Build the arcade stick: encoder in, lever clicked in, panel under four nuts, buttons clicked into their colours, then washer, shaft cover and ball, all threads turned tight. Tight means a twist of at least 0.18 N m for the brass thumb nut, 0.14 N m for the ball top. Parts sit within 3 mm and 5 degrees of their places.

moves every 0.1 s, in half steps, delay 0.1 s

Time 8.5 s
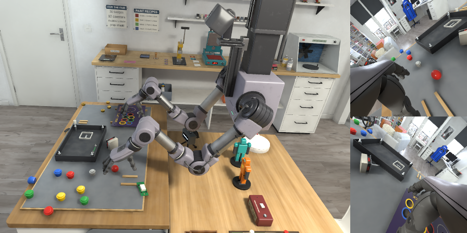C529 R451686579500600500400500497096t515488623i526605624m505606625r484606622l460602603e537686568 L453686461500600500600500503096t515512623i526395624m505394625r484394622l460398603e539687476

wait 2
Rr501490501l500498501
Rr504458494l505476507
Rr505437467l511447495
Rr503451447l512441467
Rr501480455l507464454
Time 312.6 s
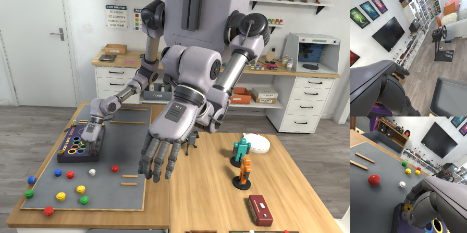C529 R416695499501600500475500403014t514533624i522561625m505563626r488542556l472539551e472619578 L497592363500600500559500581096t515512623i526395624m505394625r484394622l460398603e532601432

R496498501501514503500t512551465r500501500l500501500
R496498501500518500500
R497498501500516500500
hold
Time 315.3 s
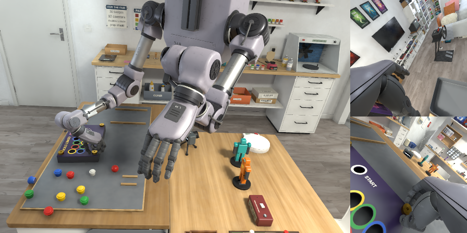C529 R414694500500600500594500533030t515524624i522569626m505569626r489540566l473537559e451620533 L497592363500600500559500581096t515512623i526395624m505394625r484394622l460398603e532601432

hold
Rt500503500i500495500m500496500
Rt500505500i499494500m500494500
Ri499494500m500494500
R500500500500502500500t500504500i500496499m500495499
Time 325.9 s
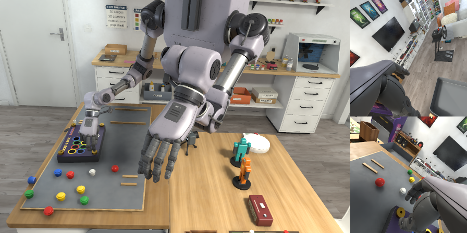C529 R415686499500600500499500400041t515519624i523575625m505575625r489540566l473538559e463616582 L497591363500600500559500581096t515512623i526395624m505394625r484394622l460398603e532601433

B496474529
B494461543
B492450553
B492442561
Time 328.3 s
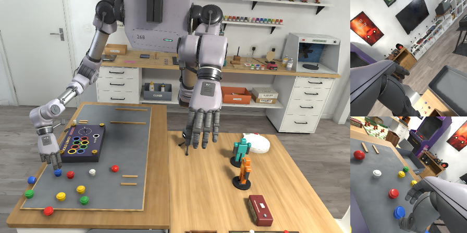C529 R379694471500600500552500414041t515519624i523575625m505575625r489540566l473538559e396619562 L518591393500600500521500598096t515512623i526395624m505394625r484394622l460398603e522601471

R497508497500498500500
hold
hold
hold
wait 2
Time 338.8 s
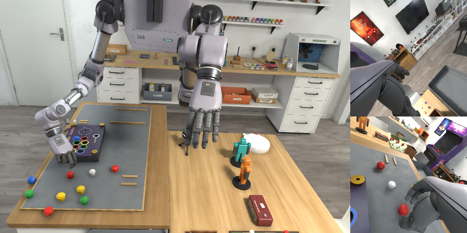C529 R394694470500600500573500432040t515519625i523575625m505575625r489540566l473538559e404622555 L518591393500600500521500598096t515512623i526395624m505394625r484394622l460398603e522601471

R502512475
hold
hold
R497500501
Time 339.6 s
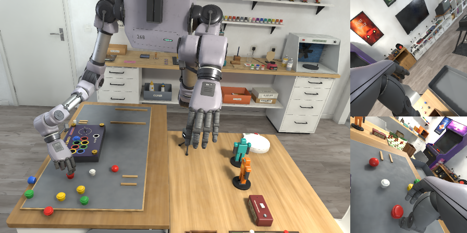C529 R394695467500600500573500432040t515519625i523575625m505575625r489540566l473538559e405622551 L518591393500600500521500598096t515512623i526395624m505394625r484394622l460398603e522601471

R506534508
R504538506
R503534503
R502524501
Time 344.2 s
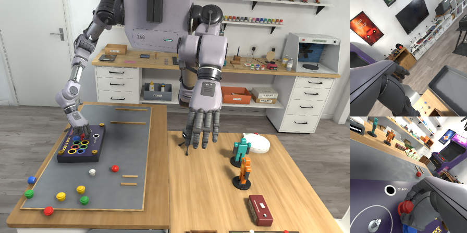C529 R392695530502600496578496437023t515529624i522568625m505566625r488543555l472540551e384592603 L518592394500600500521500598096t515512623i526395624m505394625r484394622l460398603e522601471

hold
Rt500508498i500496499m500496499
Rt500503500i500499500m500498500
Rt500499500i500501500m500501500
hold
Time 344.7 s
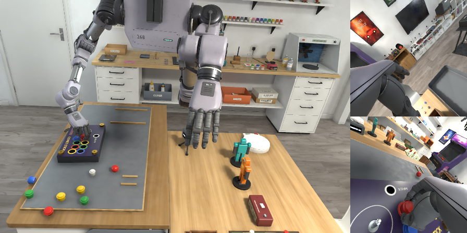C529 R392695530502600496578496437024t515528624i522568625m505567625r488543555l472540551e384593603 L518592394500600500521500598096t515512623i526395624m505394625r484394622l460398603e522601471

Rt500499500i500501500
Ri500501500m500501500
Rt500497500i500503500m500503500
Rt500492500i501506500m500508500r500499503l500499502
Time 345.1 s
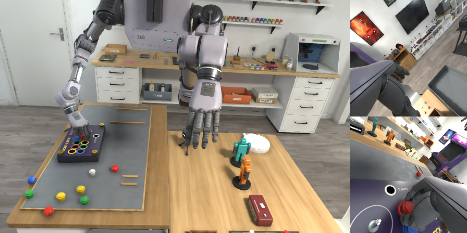C529 R392695530502600496578496437027t515527624i522570625m505568625r488543555l472540551e384593603 L518592393500600500521500598096t515512623i526395624m505394625r484394622l460398603e522601471

Rt501490500m500506500r500499505l501498505
Rt501491500i500502500r500499506l501497506
Rt500494500r500499506l500499505
R500494500t500496500r500499505l500500504
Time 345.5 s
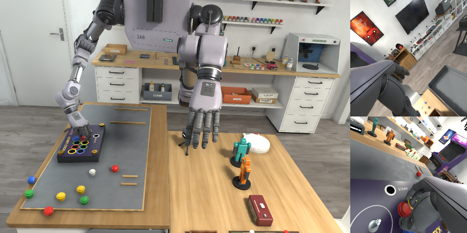C529 R392695530502600496578496437042t515518624i523575625m505575625r488542560l473538555e384593603 L518592393500600500521500598096t515512623i526395624m505394625r484394622l460398603e522601471

R500486500t500498500
R498482499t500502500r500499502
R500484500t500504500
R500490500
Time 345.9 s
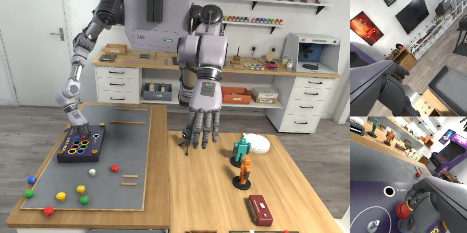C529 R392692530502600496578496437044t515515624i523575625m505575625r489540565l473538559e382590604 L518592394500600500521500598096t515512623i526395624m505394625r484394622l460398603e522601471

hold
hold
hold
R512500489501500503500
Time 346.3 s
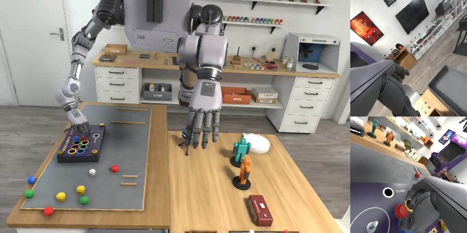C529 R392691530502600496578496437041t515518624i523575625m505575625r489540566l473538559e381589604 L518592393500600500521500598096t515512623i526395624m505394625r484394622l460398603e522601471

R526500479503500503500
R534506475506500502500
R529512478
R515518486502500501500
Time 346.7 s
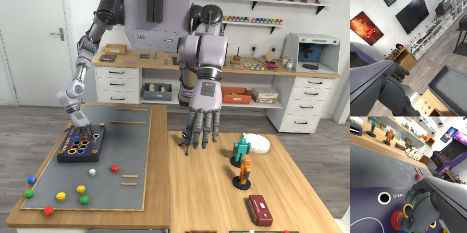C529 R398692526500600499578499437042t515518624i523575625m505575625r489540566l473538559e390597604 L518591393500600500521500598096t515512623i526395624m505394625r484394622l460398603e522601471

R506522496
R503528499501500498500t499504500
R504532501
R503534503t497505501
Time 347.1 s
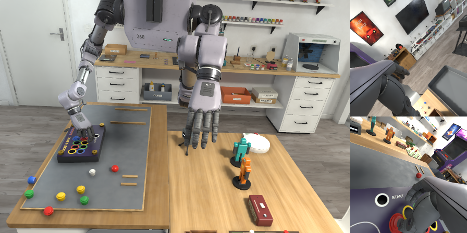C529 R398693525498600502578503437044t518515623i523575625m505575625r489540566l473538559e393600603 L518592394500600500521500598096t515512623i526395624m505394625r484394622l460398603e522601471

R505532504t496506502
hold
Rt495507502
R505530504
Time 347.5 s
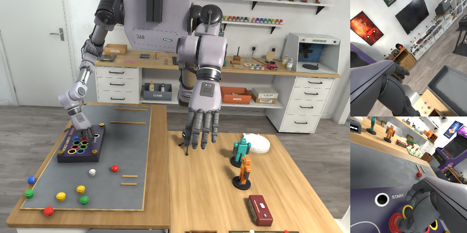C529 R398693525497600503578504437043t518516624i523575625m505575625r489540566l473538559e394600603 L518592394500600500521500598096t515512623i526395624m505394625r484394622l460398603e522601471

R503512503t494507500
R501492498492500493500t494508500
R488476466492508493500
R474466432496518494500t500501499
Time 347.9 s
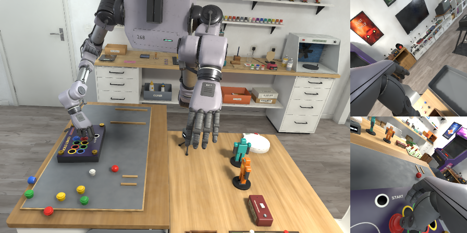C529 R397691523499600501576502435036t511523625i523575625m505575625r489540566l473538559e390598603 L518592394500600500521500598096t515512623i526395624m505394625r484394622l460398603e522601471

R462474411497524497500t503496499
R459488404498526499500
R459496402500528500500t502497500
R461496402500528500500
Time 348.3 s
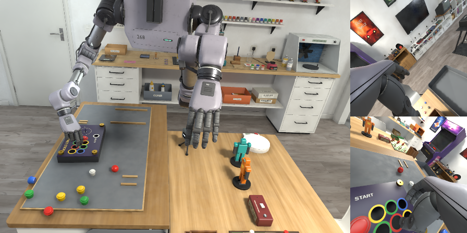C529 R389687502500600501562500422040t514520624i523575625m505575625r489540566l473538559e389606591 L518591394500600500521500598096t515512623i526395624m505394625r484394622l460398603e522601471

R459498402498528499500
R457500401499528502500
R459502404499528502500
R461504404499526502500
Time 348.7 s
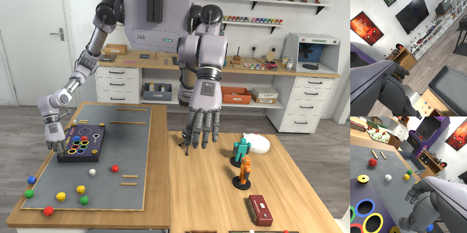C529 R381687483501600500546500411040t515519624i523575625m505575625r489540566l473538559e392613579 L518591393500600500521500598096t515512623i526395624m505394625r484394622l460398603e522601471

R460512406499526502500
R459518402499528502500
R461522404499528502500
R459522404499528502500
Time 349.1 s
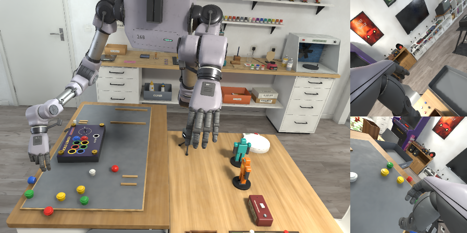C529 R373690463501600500527500404040t515519624i523575625m505575625r489540566l473538559e396619558 L518591394500600500521500598096t515512623i526395624m505394625r484394622l460398603e522601471

R460522406499526502500
R460522411499526502500
R468518426499522502500
R477512448499514502500
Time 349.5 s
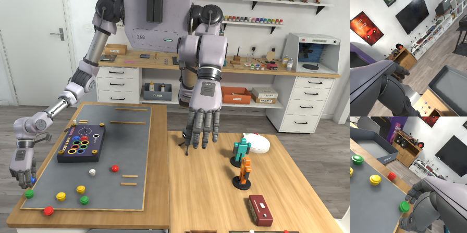C529 R364694442501600500508500400040t515519624i523575625m505575625r489540566l473538559e399618534 L518591393500600500521500598096t515512623i526395624m505394625r484394622l460398603e522601471

R489508475501508503500
R496504492
hold
hold
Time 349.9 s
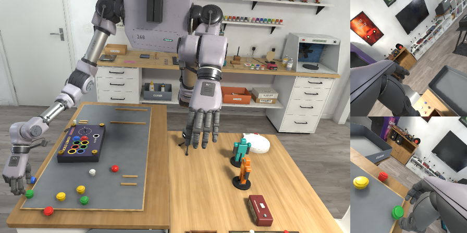C529 R362695437500600501503501400040t515519624i523575625m505575625r489540566l473538559e400615523 L518592394500600500521500598096t515512623i526395624m505394625r484394622l460398603e522601471

hold
hold
R504510501
R508522503
R509532503
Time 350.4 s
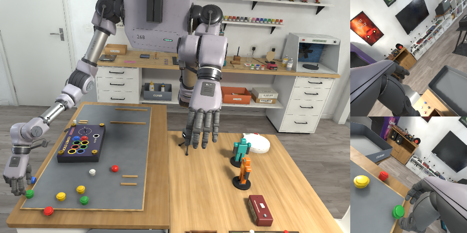C529 R363697438500600500503500400040t515519624i523575625m505575625r489540566l473538559e400615523 L518591393500600500521500598096t515512623i526395624m505394625r484394622l460398603e522601471

R506538502
R503532499
R501524498
R500514500
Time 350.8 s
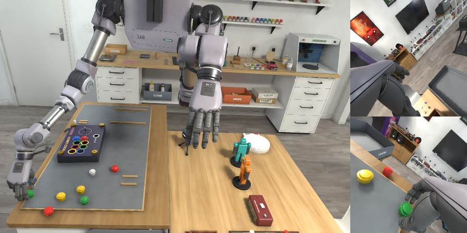C529 R364704438500600500503500400040t515519624i523575625m505575625r489540566l473538559e401612517 L518591393500600500521500598096t515512623i526395624m505394625r484394622l460398603e522601471

hold
hold
hold
R502500501t500504500i500497500m500496500
Rt500505500i500496500m500495500
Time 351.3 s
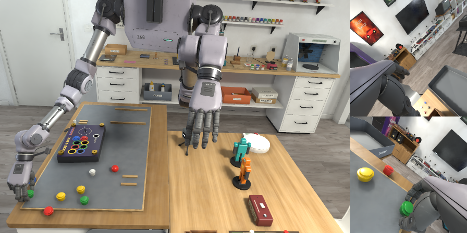C529 R364705438500600500503500400039t515520624i523574625m505574625r489540566l473538559e401612516 L518592393500600500521500598096t515512623i526395624m505394625r484394622l460398603e522601471

Rt500505500i500496500m500495500
Rt500504500i500496500m500495500
Rt500504500i500496500m500495500
Rt500504500i500496500m500495500
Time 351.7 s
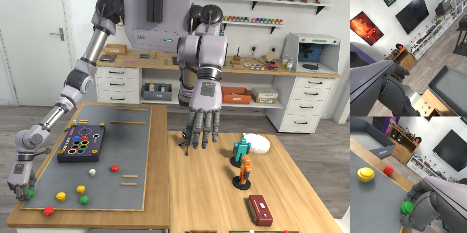C529 R364705438500600500503500400028t515525624i522569625m505568625r489540566l473538559e401612516 L518592394500600500521500598096t515512623i526395624m505394625r484394622l460398603e522601471

Rt500501500i500496500m500498500
Rt500501500i500499500
Rt501507498i500498499m500497498r500500499
R500496500t501512497i500496499m500495498r500500497l500500497
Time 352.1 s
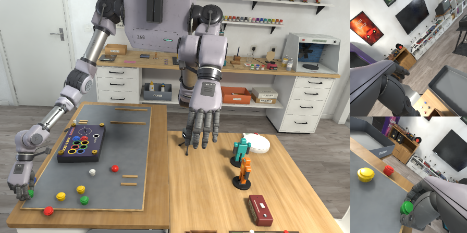C529 R364705438500600500503500400025t515526624i522567625m505566625r489540566l473538559e401612516 L518592393500600500521500598096t515512623i526395624m505394625r484394622l460398603e522601471

R500478500t501514497i500495499m500494498
R500458506500498500500t501512497i500494499r500500497
R508450539498488499500m500493497r500500497l500500498
R517452573498478499500m500492497r500500497l500500498
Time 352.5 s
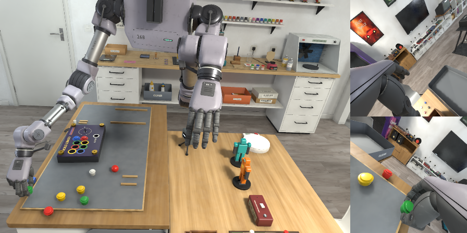C529 R364699439500600500505500400023t515529624i522567625m505566625r489540562l473538556e401615522 L518591393500600500521500598096t515512623i526395624m505394625r484394622l460398603e522601471

R526462597498472499500r500500497l500500498
R529470603498470499500
R530476605499468497500m500493498r500501497l500501498
R529478603499468497500
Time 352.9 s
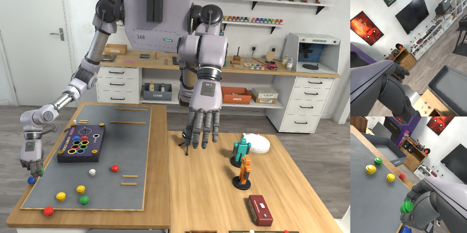C529 R371690462500600499528499404023t515528624i522566625m505565625r489540558l473538554e396619555 L518592394500600500521500598096t515512623i526395624m505394625r484394622l460398603e522601471

R528476604499468497500
R529480607499468497500r500501499l500501498
R527488606501468498500
R527494606501466498500
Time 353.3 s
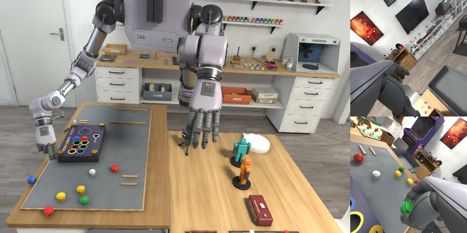C529 R376686482500600498547498412023t515528624i522566625m505566625r488541556l472539551e390614572 L518592394500600500521500598096t515512623i526395624m505394625r484394622l460398603e522601471

R528498604499466497500r500502499l500501500
R527502606499468497500
R528512604499470497500
R526518599499470497500
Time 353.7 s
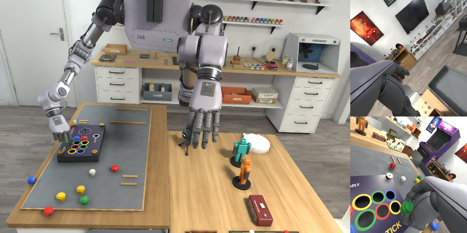C529 R383686507502600497569497428023t515528624i522566625m505565625r488543555l472540551e380598592 L518592393500600500521500598096t515512623i526395624m505394625r484394622l460398603e522601471

R521520577501476498500
R514518551501484498500
R507512528501492498500
hold
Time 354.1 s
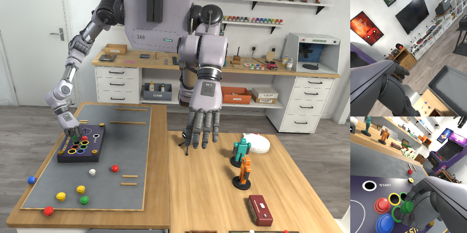C529 R386690520503600497578496437023t515528624i522566625m505565625r488543555l472540551e379594597 L518592394500600500521500598096t515512623i526395624m505394625r484394622l460398603e522601471

hold
hold
hold
R499510502497500501500
R499520504495500503500
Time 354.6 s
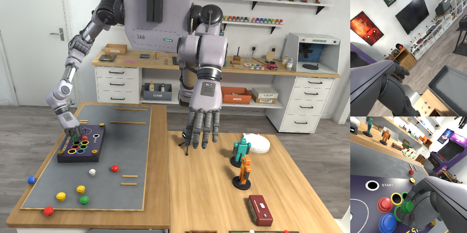C529 R386690520503600498578496437023t515528624i522566625m505565625r488543555l472540551e379594597 L518592394500600500521500598096t515512623i526395624m505394625r484394622l460398603e522601471

R501522503495500503500
R500520500
hold
hold
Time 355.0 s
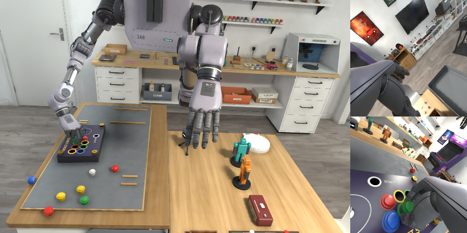C529 R386694520502600495578495437023t515528624i522566625m505565625r488543555l472540551e382597596 L518592394500600500521500598096t515512623i526395624m505394625r484394622l460398603e522601471

R499502502
hold
Rt500508498i500495499m500495498
Rt500503500i500498500m500498500
Rt500499500i500501500m500501500
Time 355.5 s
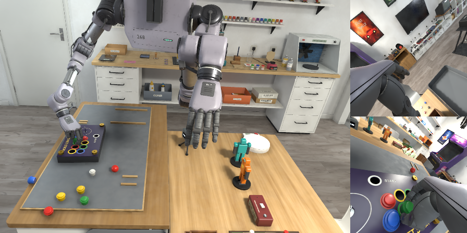C529 R386695520502600495578495437023t515528624i522567626m505566626r488543555l472540551e382597596 L518592393500600500521500598096t515512623i526395624m505394625r484394622l460398603e522601471

hold
Rt500499500
Rt500498500i500501500m500501500
Rt500496500i500503500m500503500
Rt500491500i501507499m500508499r500499503l500499502
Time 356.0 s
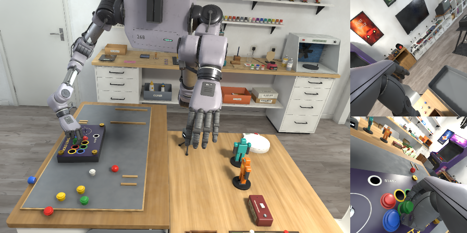C529 R386695520502600495578495437026t515527624i522569626m505568626r488543555l472540551e382597596 L518592393500600500521500598096t515512623i526395624m505394625r484394622l460398603e522601471

Rt500489500r500499505l500499504
Rt500489501i500503500m500504500r500499505l500499504
R500500500t501491501r500499505l500499504
R502494501t501493501r500499505l500499504
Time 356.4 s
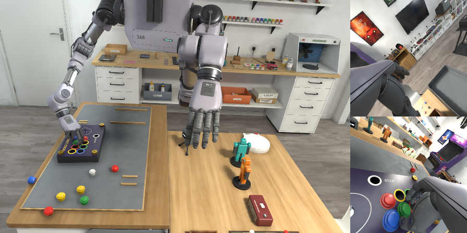C529 R386695520502600495578495437041t514519624i523575625m505575625r488542560l472539555e382597596 L518591393500600500521500598096t515512623i526395624m505394625r484394622l460398603e522601471

R501486503r500498504l500499503
R499484502r500499503l500499502
R498484499t501502500
R501490498t500505500
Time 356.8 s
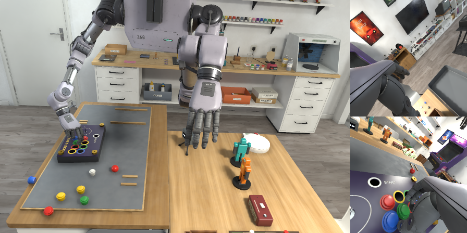C529 R386692521502600495578495437047t515513625i523575625m505575625r489540565l473538559e380595597 L518592394500600500521500598096t515512623i526395624m505394625r484394622l460398603e522601471

R500496500t500505500
hold
Rt500502500
hold
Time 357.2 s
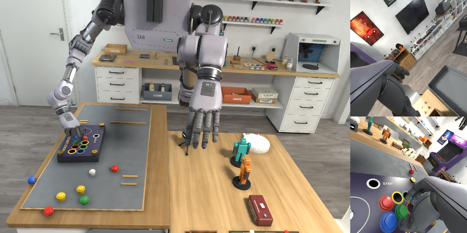C529 R386691520502600495578495437042t515518625i523575625m505575625r489540566l473538559e379594597 L518592393500600500521500598096t515512623i526395624m505394625r484394622l460398603e522601471

hold
R512500489502500501500
R524500479506500502500
R532504473508500503500
R527510477508500503500
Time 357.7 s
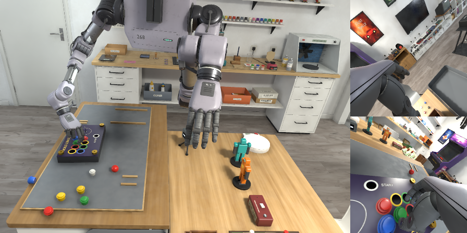C529 R388691518501600497578497437041t515518625i523575625m505575625r489540566l473538559e382597597 L518592394500600500521500598096t515512623i526395624m505394625r484394622l460398603e522601471

R515518486
R506524496
R502530501
R504534501t497505500
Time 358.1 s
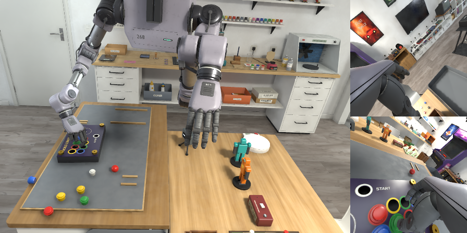C529 R391693515499600501578501437045t517515624i523575625m505575625r489540566l473538559e389603595 L518592394500600500521500598096t515512623i526395624m505394625r484394622l460398603e522601471

R505534504t496506500
hold
Rt495507500
Rt495508501
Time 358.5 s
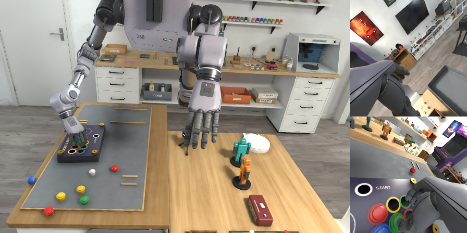C529 R391693515497600503577504437045t518515624i523575625m505575625r489540566l473538559e391604595 L518592394500600500521500598096t515512623i526395624m505394625r484394622l460398603e522601471

R505528504t494508501
R505514504t494509501
R503496497492500491500t494509500
R496478467492506493500
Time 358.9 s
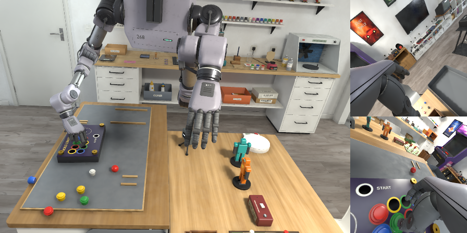C529 R392693516497600503577504437043t515517625i523575625m505575626r489540566l473538559e389603595 L518592394500600500521500598096t515512623i526395624m505394625r484394622l460398603e522602471

R488466437496514494500t499505499
R479472417497520497500t503497500
R478484408498522499500t503495500
R480494403498524499500
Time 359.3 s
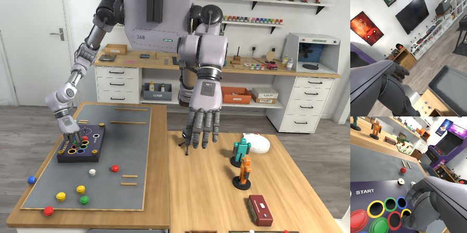C529 R389688504500600500571501430036t513523624i523575625m505575625r489540566l473538559e388605590 L518591394500600500521500598096t515512623i526395624m505394625r484394622l460398603e522601471

R480498403500524500500
R478502404500524500500t501499500
R479506404500524500500
R479514406499524502500
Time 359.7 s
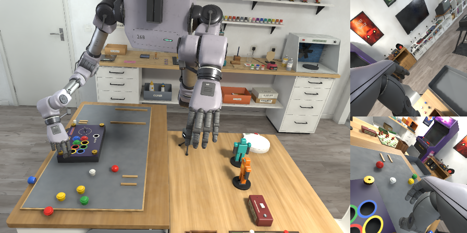C529 R385687483500600501557500418041t515519624i523575625m505575625r489540566l473538559e394615574 L518591394500600500521500598096t515512623i526395624m505394625r484394622l460398603e522601471

R479520404499524502500
R479524404499522502500
R480524409499522502500
R484518429499518502500
